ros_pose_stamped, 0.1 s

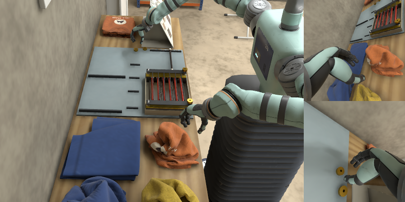R 587 -521 73, 0 1 -100, 87 -50 -1, 33, tips 13 17 104, 20 62 105, 6 62 105. L 393 325 256, 0 0 -100, -76 65 0, 35, tips 13 -15 105, 20 -62 106, 5 -63 106. Base. Camera 563 979 927, -4 -75 -66, -100 1 5
right_pose: {position: {x: 0.5870, y: -0.5210, z: 0.0732}, orientation: {x: -0.865, y: -0.501, z: -0.001, w: 0.005}}
right_gripper: {position: 0.0329}
right_thumb: {thumb_x: 0.0127, thumb_y: 0.0167, thumb_z: 0.1045}
right_index: {index_x: 0.0202, index_y: 0.0623, index_z: 0.1052}
right_middle: {middle_x: 0.0057, middle_y: 0.0621, middle_z: 0.1052}
left_pose: {position: {x: 0.3926, y: 0.3250, z: 0.2556}, orientation: {x: 0.420, y: -0.907, z: 0.002, w: 0.001}}
left_gripper: {position: 0.0348}
left_thumb: {thumb_x: 0.0129, thumb_y: -0.0155, thumb_z: 0.1046}
left_index: {index_x: 0.0204, index_y: -0.0625, index_z: 0.1055}
left_middle: {middle_x: 0.0051, middle_y: -0.0633, middle_z: 0.1056}
base: {forward: 0.0000, left: 0.0000, turn_left: 0.000}

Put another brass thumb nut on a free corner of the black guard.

right_pose: {position: {x: 0.5910, y: -0.5274, z: 0.0624}, orientation: {x: -0.867, y: -0.498, z: 0.003, w: 0.000}}
right_gripper: {position: 0.0327}
right_thumb: {thumb_x: 0.0128, thumb_y: 0.0166, thumb_z: 0.1045}
right_middle: {middle_x: 0.0057, middle_y: 0.0622, middle_z: 0.1052}
left_pose: {position: {x: 0.3926, y: 0.3251, z: 0.2555}, orientation: {x: 0.420, y: -0.907, z: 0.002, w: 0.001}}
left_gripper: {position: 0.0355}
left_thumb: {thumb_x: 0.0130, thumb_y: -0.0151, thumb_z: 0.1046}
left_index: {index_x: 0.0205, index_y: -0.0624, index_z: 0.1055}
base: {forward: -0.0001, left: 0.0001, turn_left: 0.000}
